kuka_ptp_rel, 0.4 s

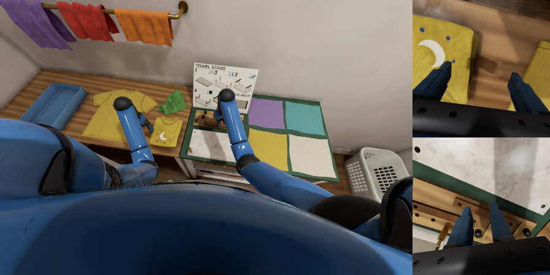R joints -23 25 84 0 -110 -10, 539 -21 118, 0 0 -100, -55 83 0, 29. L joints 31 13 101 0 -113 -31, 439 435 106, 0 0 -100, 0 100 0, 94. Torso joints 719. Base. Head 8 64. Camera 91 8 824, 43 6 -90, 14 -99 0

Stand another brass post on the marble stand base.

R: PTP_REL {A1 8.03, A2 6.31, A3 -9.92, A4 0.10, A5 3.87, A6 -9.31}
L: PTP_REL {A1 -0.02, A2 -0.03, A3 0.07, A4 -0.01, A5 -0.03, A6 0.01}
